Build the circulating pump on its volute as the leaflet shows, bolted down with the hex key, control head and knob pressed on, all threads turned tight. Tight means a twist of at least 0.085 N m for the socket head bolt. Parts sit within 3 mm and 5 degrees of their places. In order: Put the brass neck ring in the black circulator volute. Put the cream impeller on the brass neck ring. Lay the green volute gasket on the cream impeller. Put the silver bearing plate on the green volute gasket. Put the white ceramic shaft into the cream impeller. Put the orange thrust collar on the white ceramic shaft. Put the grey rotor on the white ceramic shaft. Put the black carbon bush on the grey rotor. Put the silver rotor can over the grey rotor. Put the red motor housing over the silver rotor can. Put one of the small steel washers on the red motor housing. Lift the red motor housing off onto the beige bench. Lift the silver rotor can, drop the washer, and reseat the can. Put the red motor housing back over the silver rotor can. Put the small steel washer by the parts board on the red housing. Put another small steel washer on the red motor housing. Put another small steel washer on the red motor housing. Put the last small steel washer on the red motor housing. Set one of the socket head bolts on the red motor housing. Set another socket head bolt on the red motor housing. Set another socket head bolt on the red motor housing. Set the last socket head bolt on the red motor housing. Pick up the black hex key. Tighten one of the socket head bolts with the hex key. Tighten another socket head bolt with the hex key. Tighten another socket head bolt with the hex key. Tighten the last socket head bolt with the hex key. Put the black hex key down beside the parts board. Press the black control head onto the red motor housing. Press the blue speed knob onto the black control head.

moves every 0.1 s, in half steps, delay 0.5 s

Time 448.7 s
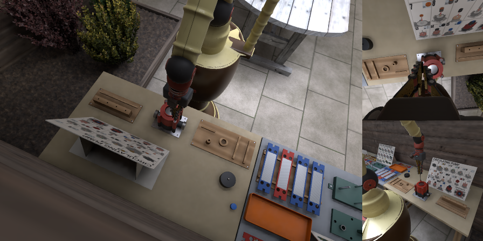C565 R512682344501600501417501556003e539540414

R500498509501622502500
R502498508500624500500
R502498508500624500500
R504498507500620500500
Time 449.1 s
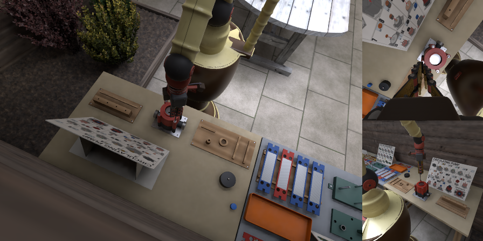C565 R511682345502600500491500600003e539540415

R503498505502604499500
R502498504502582499500
R502498504500548500500
R500498504500518500500
